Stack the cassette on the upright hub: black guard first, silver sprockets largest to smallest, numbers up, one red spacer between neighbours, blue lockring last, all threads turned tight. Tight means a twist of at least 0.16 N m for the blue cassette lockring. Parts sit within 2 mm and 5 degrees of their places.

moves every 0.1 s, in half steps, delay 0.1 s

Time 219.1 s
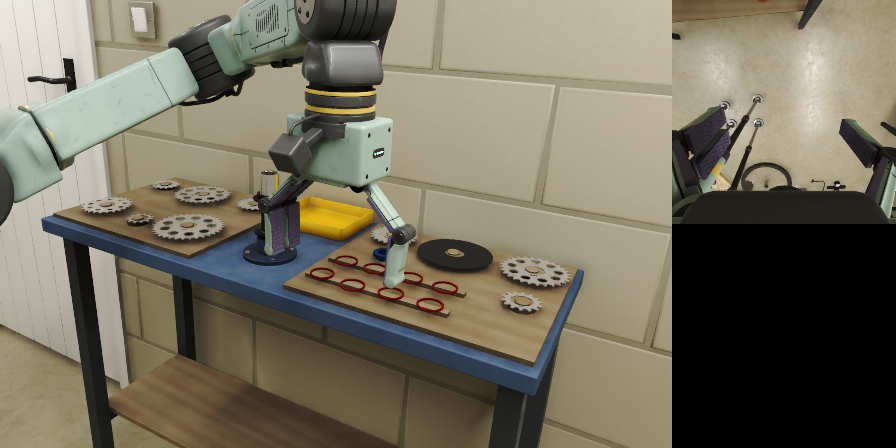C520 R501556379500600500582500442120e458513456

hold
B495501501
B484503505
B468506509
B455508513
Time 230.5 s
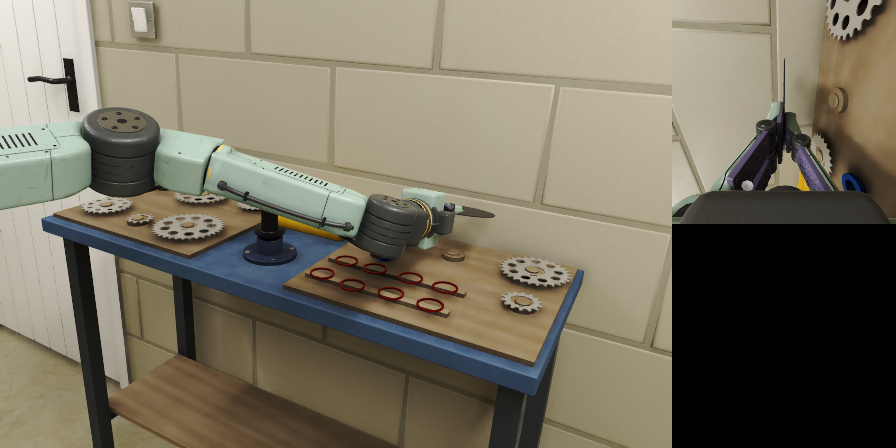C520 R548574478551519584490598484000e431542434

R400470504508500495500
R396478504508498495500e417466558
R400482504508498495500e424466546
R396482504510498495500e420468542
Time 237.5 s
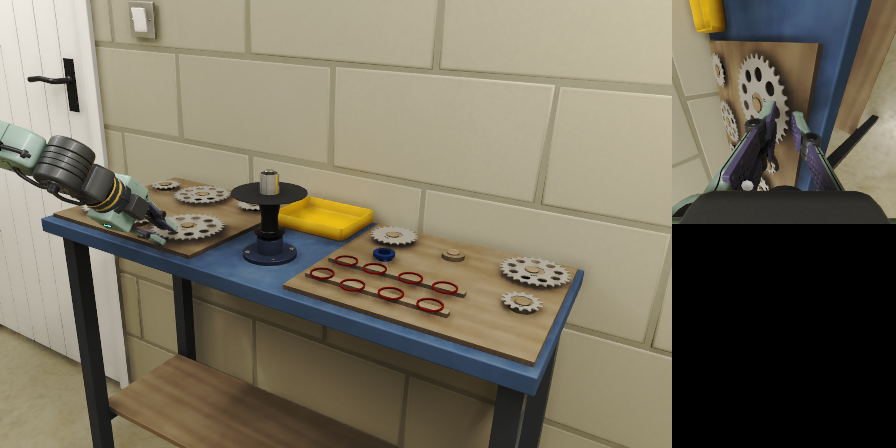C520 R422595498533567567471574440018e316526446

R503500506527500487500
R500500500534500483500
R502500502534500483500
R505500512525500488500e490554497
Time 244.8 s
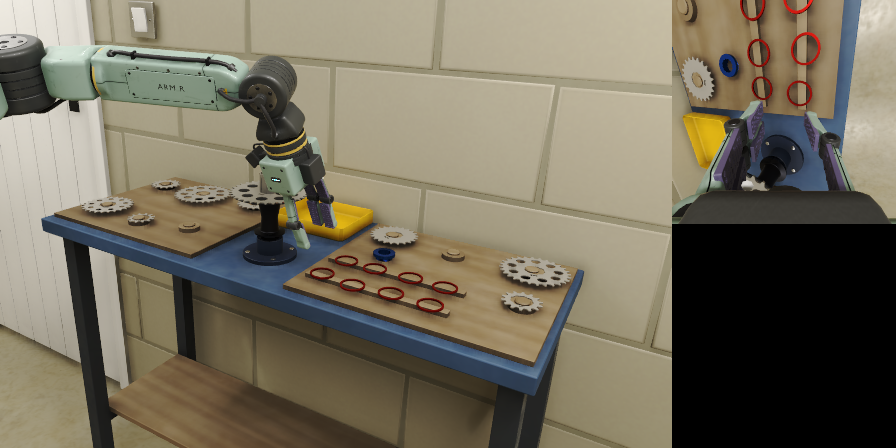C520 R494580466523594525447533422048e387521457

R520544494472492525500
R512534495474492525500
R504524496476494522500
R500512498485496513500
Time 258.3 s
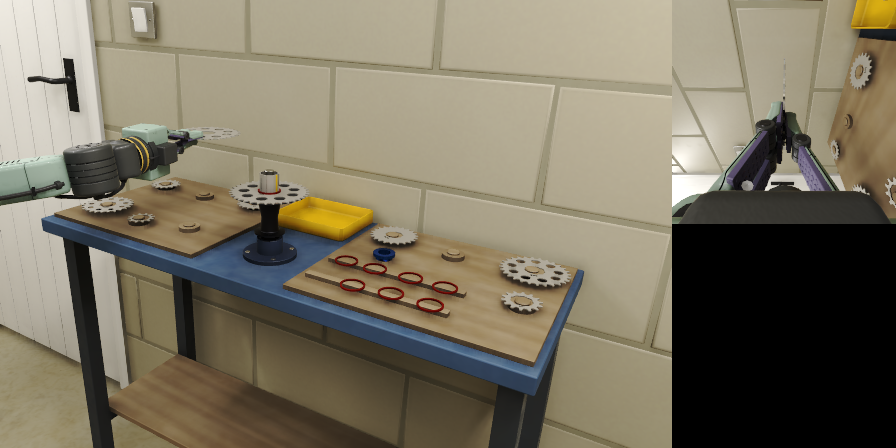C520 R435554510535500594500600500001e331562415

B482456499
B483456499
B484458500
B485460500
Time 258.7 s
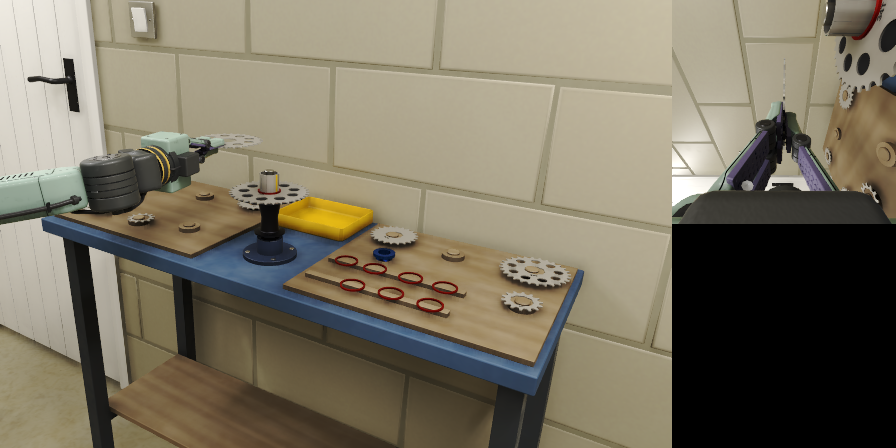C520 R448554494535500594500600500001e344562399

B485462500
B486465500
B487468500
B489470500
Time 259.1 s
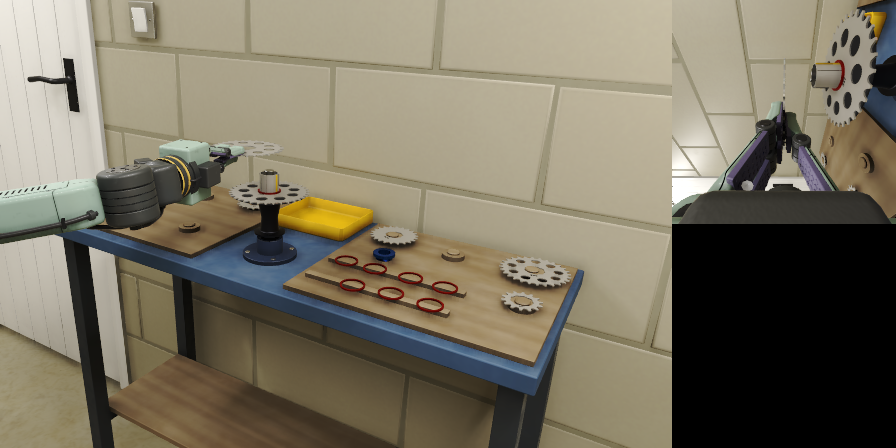C520 R458554480535500594500600500001e354562385

B490475500
B492479500
B494484499
B496489500
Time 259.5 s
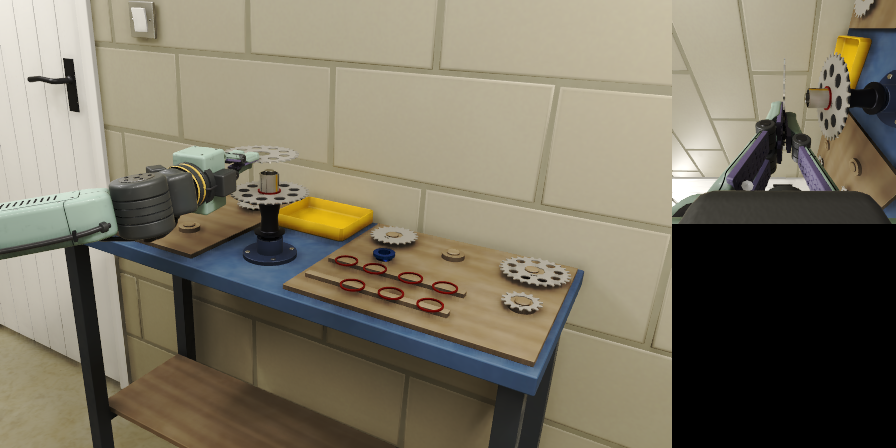C520 R465554472535500594500600500001e362562375

B498494500
hold
hold
hold
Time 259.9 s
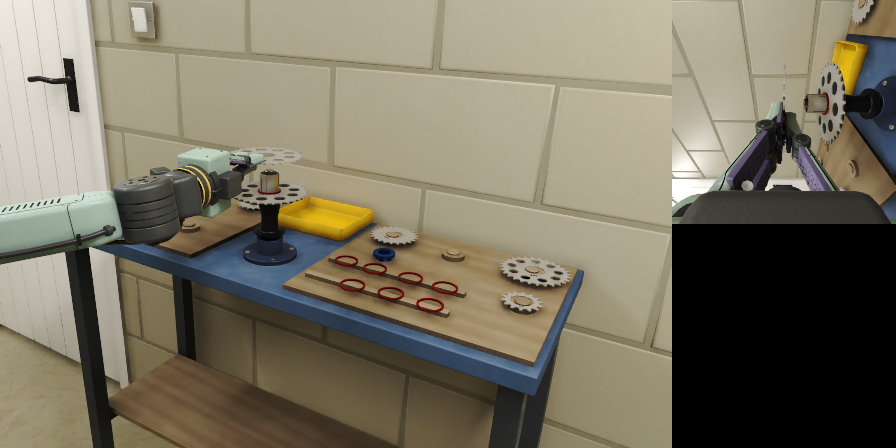C520 R467554470535500593500600500001e364562373

hold
hold
R513500511500488500500
R528500521502474500500
R541508528502466500500
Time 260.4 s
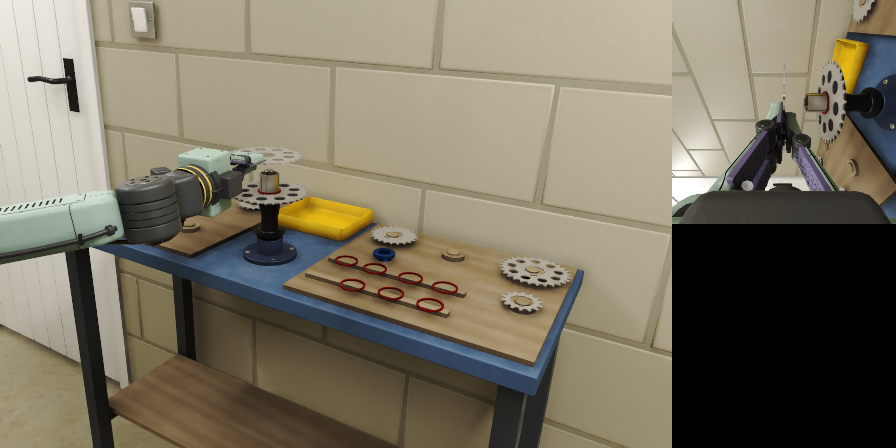C520 R467554471533500595500600500001e366562374

R543518532502462500500
R530526523502460500500e607516544
R515532511502460500500e591514531
R504526502502460500500
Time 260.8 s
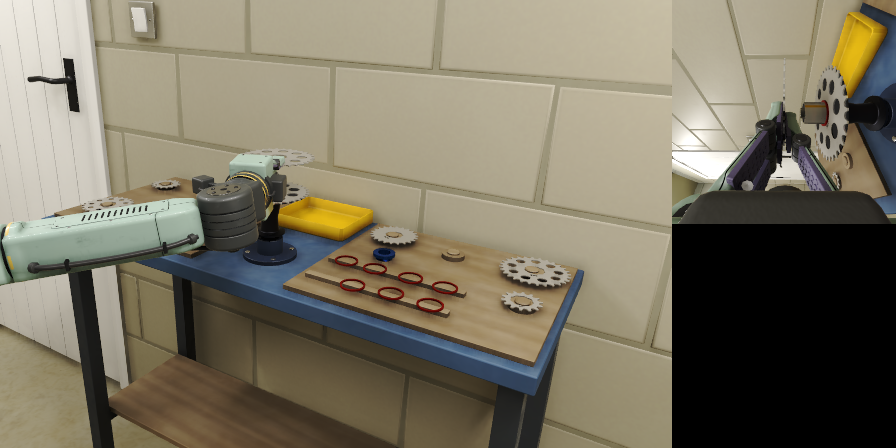C520 R475557477506499600500600501001e387566385

R500516500502464500500
R500506500500478500500
R500502498500490500500
hold
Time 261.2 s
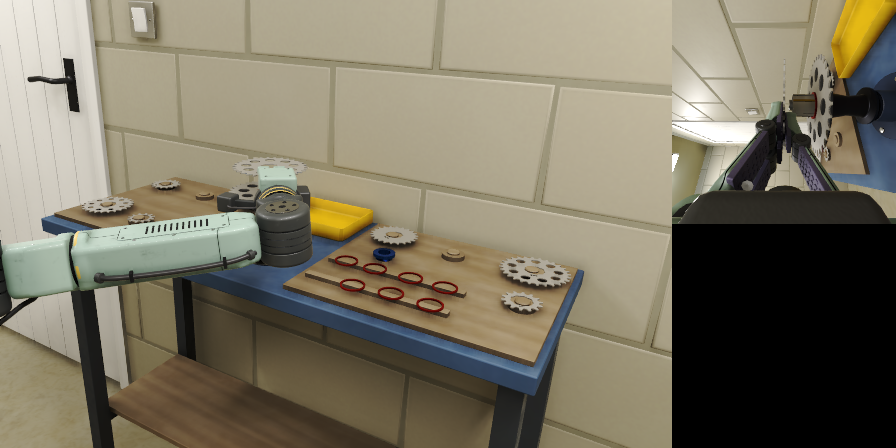C520 R476561477482498598499600502001e401568389

hold
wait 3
R498500500
hold
hold
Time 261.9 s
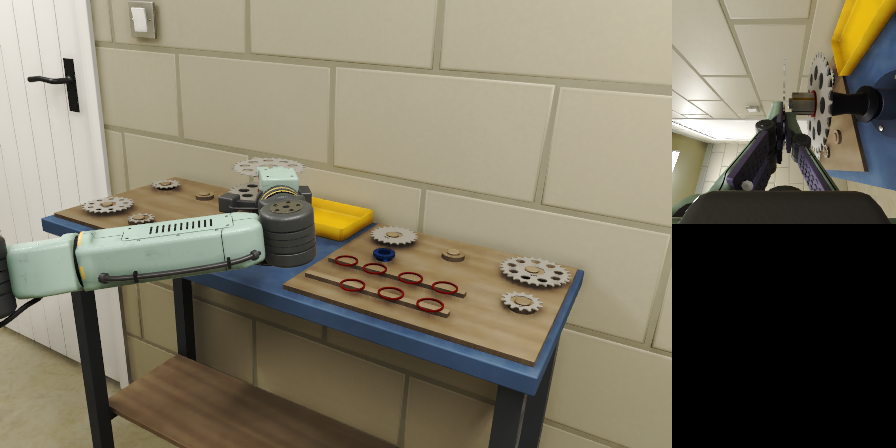C520 R475561477481498598499600502001e401568389

hold
R502500504500498500500
R505502506500494500500
R502508504
R502512502
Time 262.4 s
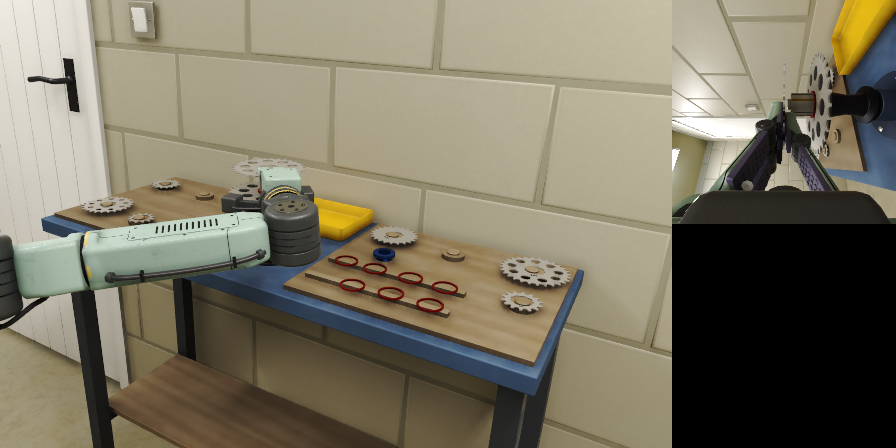C520 R476562478479498598500600501001e403568389

R500514500
R500514500
R500510500
hold
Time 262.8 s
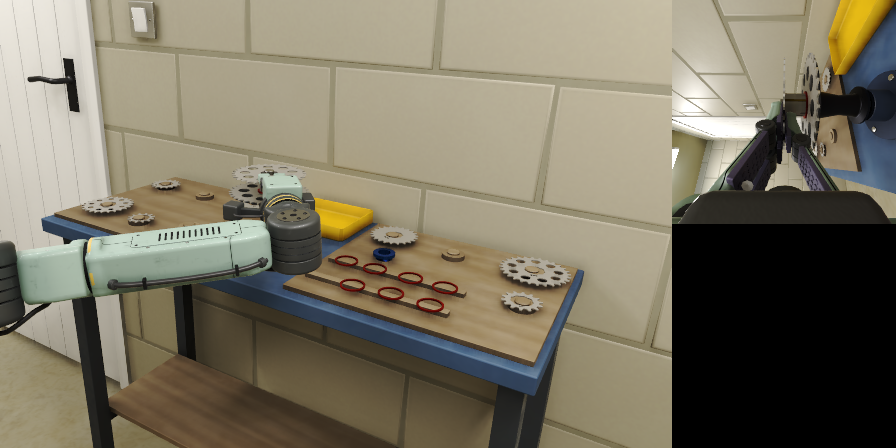C520 R476565478479498598499600502001e404570389

hold
hold
R500510500
R500518500500500500510
R500514500500500500506
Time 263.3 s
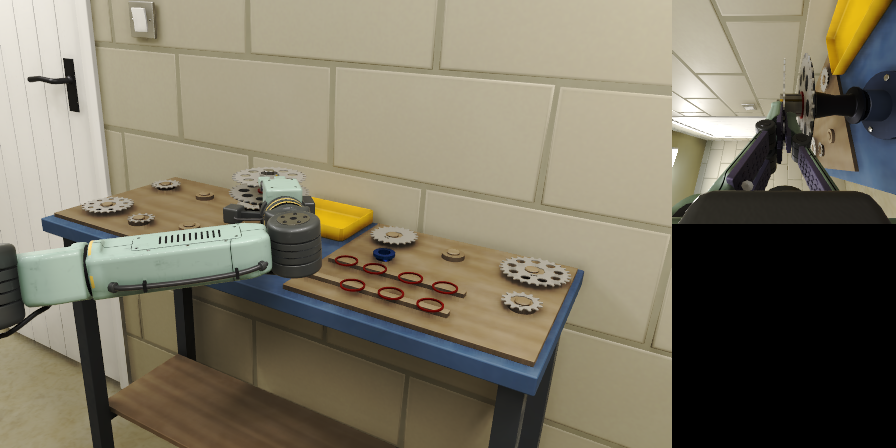C520 R476567478479499598500600501001e404570389

hold
hold
R500502498
R501502490
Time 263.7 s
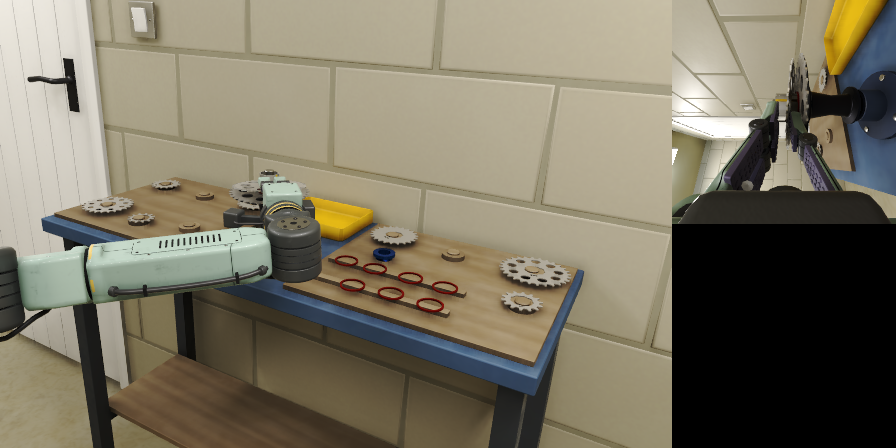C520 R476567478479499598500600501012e404571388

R504502480
R505500473e498498500
R505500473
R505498473
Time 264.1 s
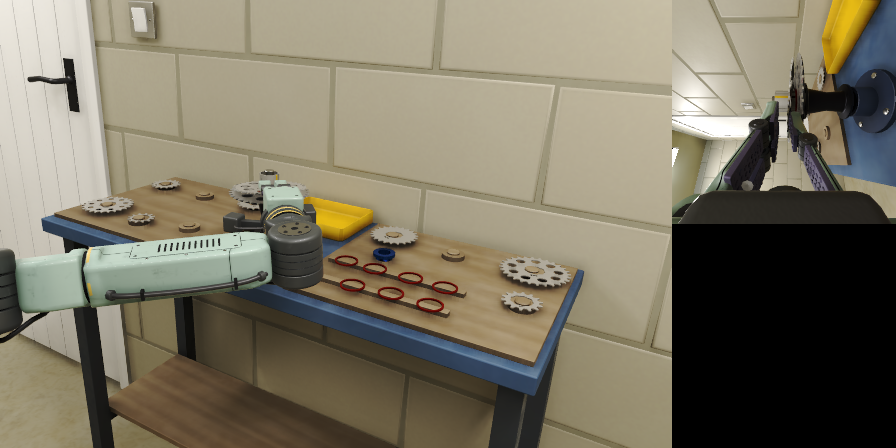C520 R477568474479499598499600501012e403572388

R505496473
R501482470494502501500
R493466465488504501500
R479454448482506504500
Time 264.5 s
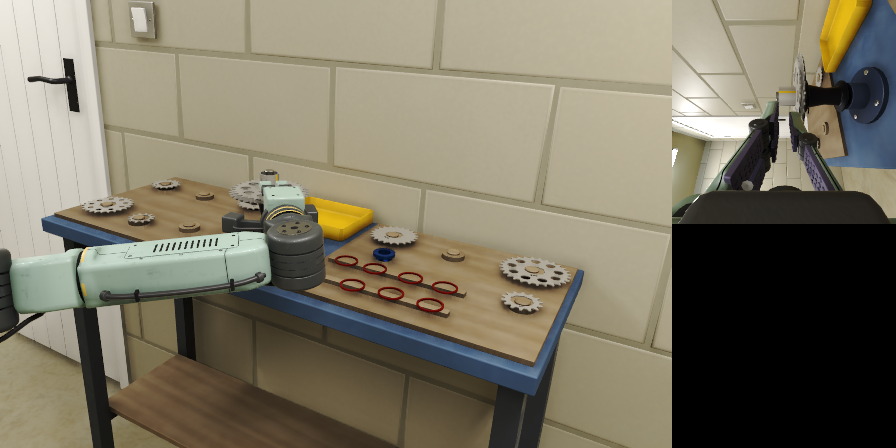C520 R477565467480501598499600498012e402572388

R465454431476506504500e451478495
R456456422474508504500e449474493
R456458422474508504500
R458460424472508505500
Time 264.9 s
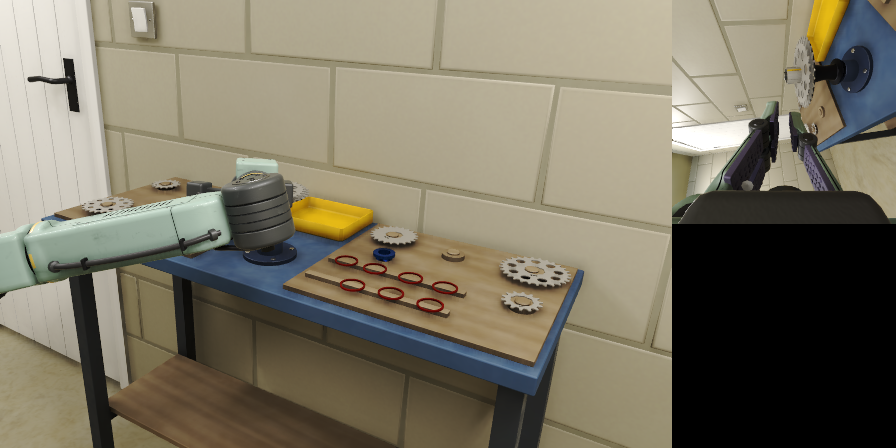C520 R470556452486517597496598482012e393567387

R461462429474508504500
R466470441478506504500
R473478454484504502500
R488488475492502501500
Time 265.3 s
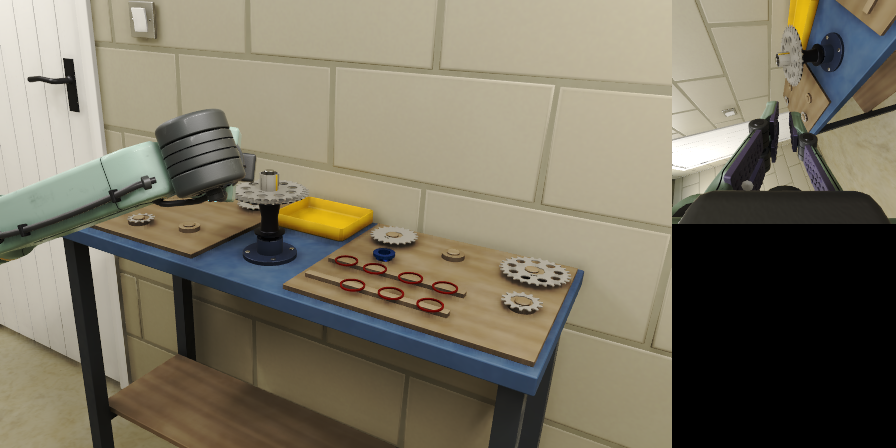C520 R463548438491533594492594466012e386565385

hold
hold
hold
hold
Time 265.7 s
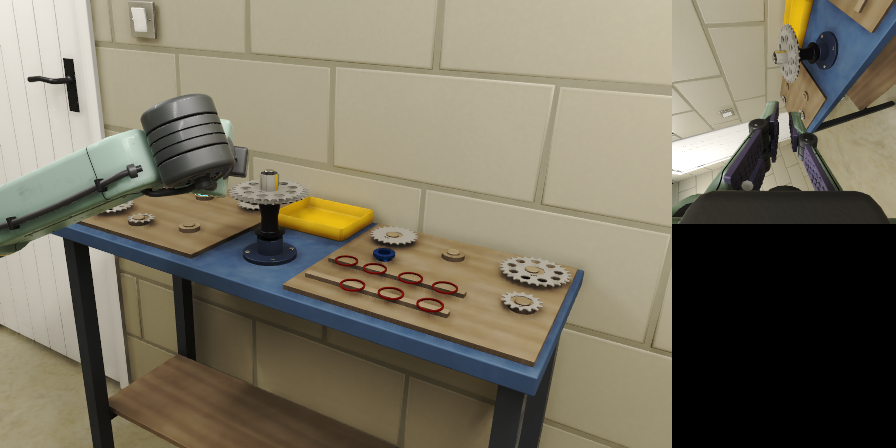C520 R462547436491535593491593464012e385564385

B504502500
B512506500
B520510500
R498504504498500500500 B528513500
B535516500
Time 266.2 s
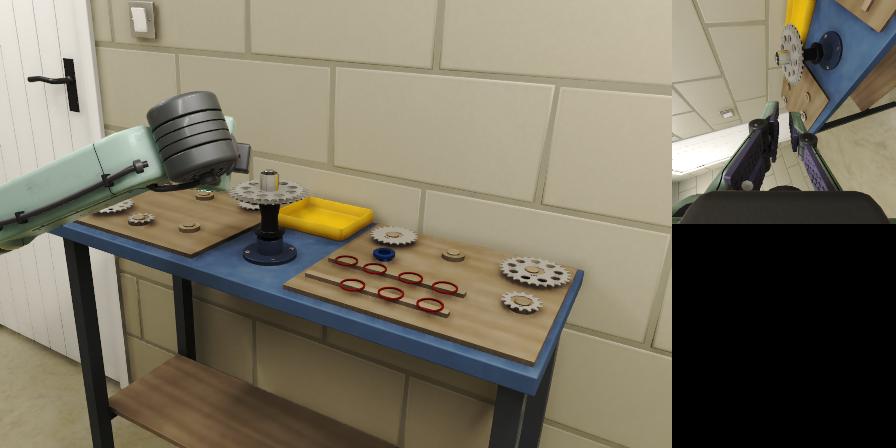C520 R462547441491535593491593464012e386564390

B543519500
B549523500
B553525500
B557527499
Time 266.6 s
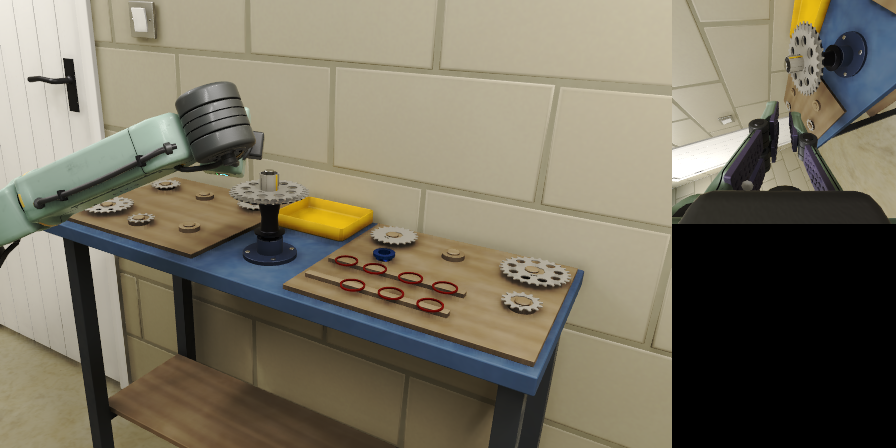C520 R464548460491536593491593464012e388564409

B561528499
R502502502 B564529500
B565530500
B563530500
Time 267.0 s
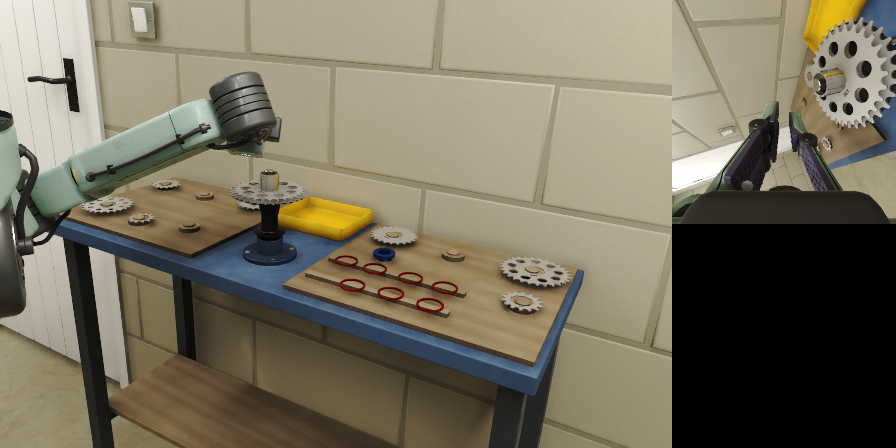C520 R467547489491536593491593464012e391564437

B564530500
B561528500
B558527500
B553525500
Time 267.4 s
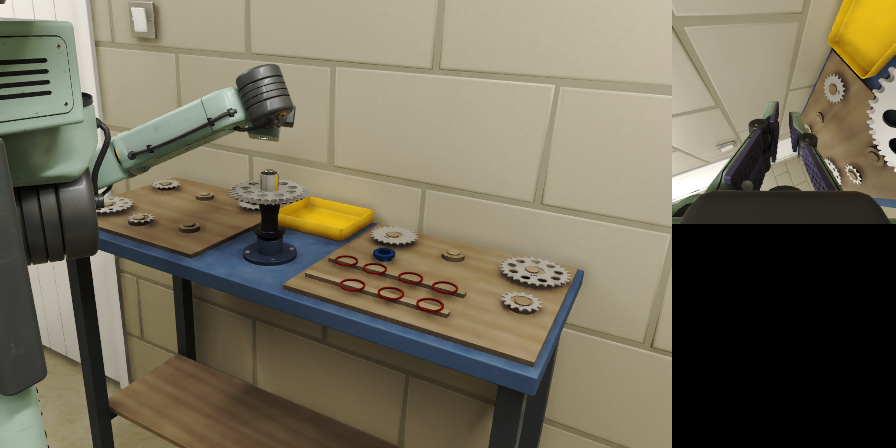C520 R471548518491536593491593463012e394564467

B549522500
B542519500
B535516499
B527513499
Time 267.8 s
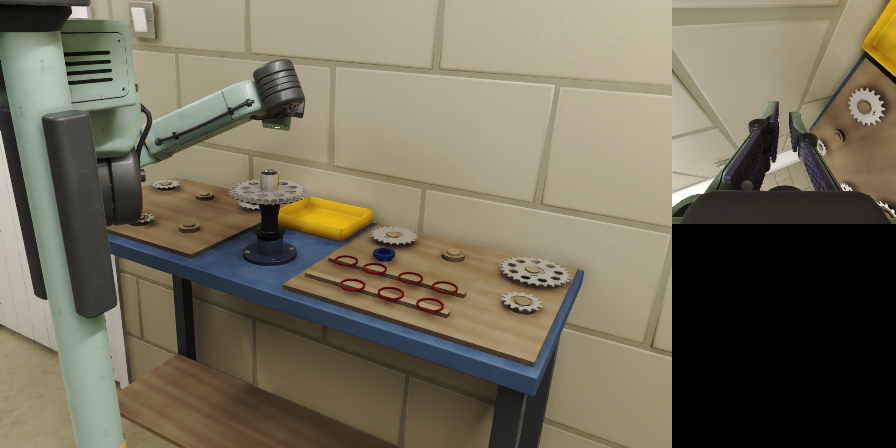C520 R473548542491536593491593463012e397564490

B520509500
B512506500
hold
hold
